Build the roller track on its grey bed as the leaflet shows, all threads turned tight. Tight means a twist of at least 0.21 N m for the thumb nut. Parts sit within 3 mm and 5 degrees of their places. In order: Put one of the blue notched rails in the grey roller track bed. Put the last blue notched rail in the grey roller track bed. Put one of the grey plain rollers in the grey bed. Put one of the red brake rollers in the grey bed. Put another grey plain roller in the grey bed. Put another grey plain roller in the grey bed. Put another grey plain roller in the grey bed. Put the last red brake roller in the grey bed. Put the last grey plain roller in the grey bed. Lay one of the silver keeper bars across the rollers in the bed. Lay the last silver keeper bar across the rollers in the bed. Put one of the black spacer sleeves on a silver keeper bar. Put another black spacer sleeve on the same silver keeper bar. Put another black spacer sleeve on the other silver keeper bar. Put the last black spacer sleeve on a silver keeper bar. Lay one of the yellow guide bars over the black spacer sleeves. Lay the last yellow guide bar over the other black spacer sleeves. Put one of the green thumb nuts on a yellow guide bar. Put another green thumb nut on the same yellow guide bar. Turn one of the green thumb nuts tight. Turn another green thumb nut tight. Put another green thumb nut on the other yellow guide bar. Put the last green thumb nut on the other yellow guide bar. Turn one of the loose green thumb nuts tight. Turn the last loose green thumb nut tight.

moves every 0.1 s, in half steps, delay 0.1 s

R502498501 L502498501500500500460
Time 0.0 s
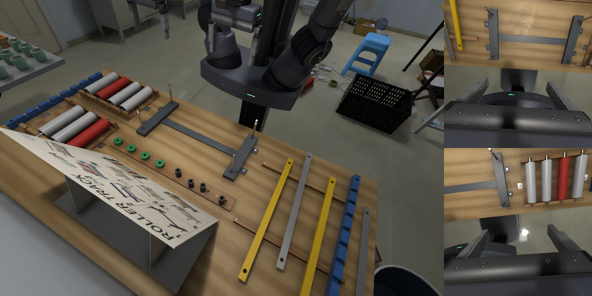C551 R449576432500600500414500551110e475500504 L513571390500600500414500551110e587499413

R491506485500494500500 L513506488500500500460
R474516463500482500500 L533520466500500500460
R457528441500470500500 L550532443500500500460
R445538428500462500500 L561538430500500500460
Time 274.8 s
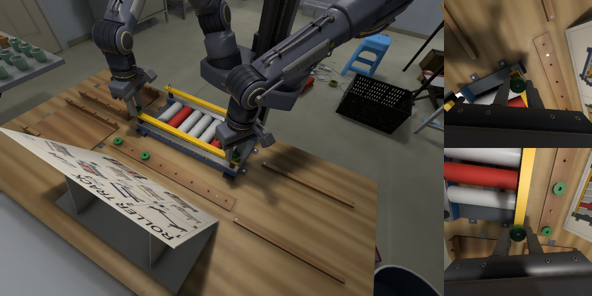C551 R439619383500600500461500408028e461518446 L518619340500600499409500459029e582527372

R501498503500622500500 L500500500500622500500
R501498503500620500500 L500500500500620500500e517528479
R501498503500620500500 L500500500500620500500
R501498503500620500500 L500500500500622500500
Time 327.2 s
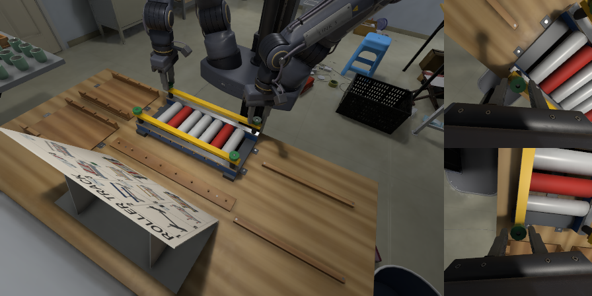C551 R459618421500600500481500402038e470502473 L538618377500600499404500473038e600512389

R499500502500378500500 L501498503500378500500
R499500502500380500500 L501498503500380500500
R501500503500382500500 L499500502500382500500e488492513
R502498501498388499500 L500500500500388500500
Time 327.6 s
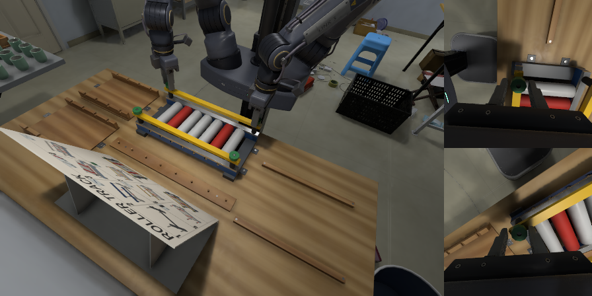C551 R459618421500600500565500424038e465504475 L538618377500600500462500407038e596509393

R502498501498430499500 L502498501500430500500
R501498503500476500500 L501498503499476502500
hold
hold
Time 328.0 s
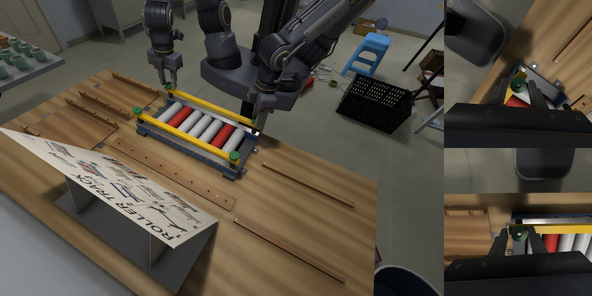C551 R459618421500600500591500458038e463505477 L538618377499600500504500400038e595508395

R500500500500516500484 L502498501498516499484
R500500500500538500500 L502498501498538499500
R502498501500572500500e515492491 L502500501500572500500
R502498501500602500500 L501500503501602498500
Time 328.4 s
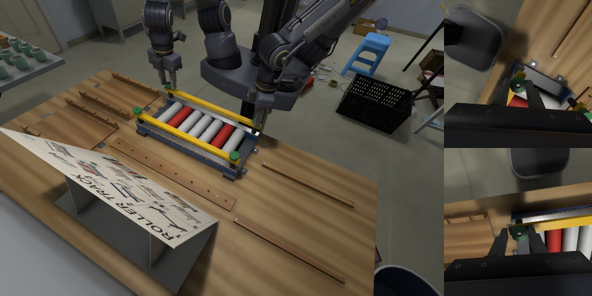C551 R459618421500600500581500442038e464505476 L538618377499600499485499401029e595508395

R501500503500618500500 L501500503500618500500e515516478
R498500504500620500500 L501500503500620500500
R498500504500620500500 L501500503500620500493
R498500504500622500492 L501500503500622500500e515518478
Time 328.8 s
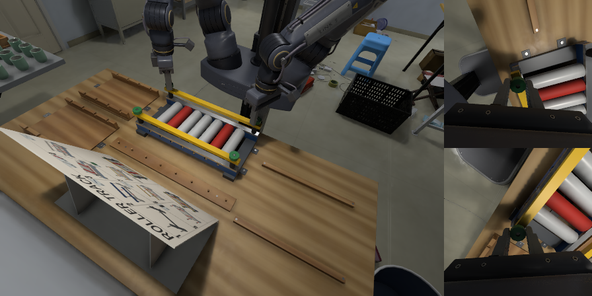C551 R460618420500600500508500400029e467503474 L538618377499600500415499448028e598510391

R498500504502618501500 L501500503498618499500
R498500504502618501500 L501500503498618499500
R498500504500620500500 L501500503500620500500e515522478
R498500504500622500500e529494482 L501500503501620498500
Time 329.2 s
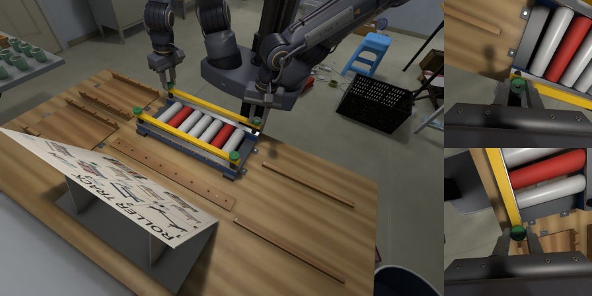C551 R460618420500600500427500432029e472502472 L538618377499600499406499534028e602514387

R498500504502620501500 L501500503498620499500
R498500504502620501500 L501500503500622500500
R498500504500622500500 L501500503498622499500e517530475
R498500504500620500500 L501500503498618499500
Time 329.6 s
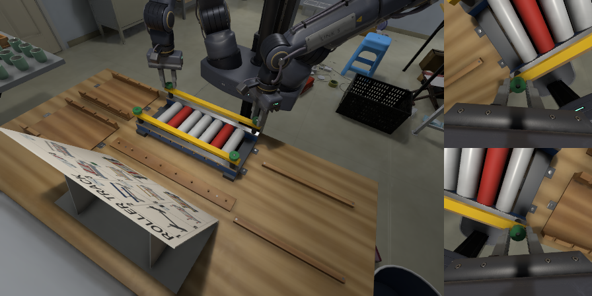C551 R460618420500600500401500514029e478501469 L538618377499600500468500595028e605518383

R498500504500622500500 L501500503500620500500
R498500504500622500500 L501500503498622499500e515534474
R498500504500620500500 L501500503498620499500
R498500504500620500500e545502471 L501500503500620500500
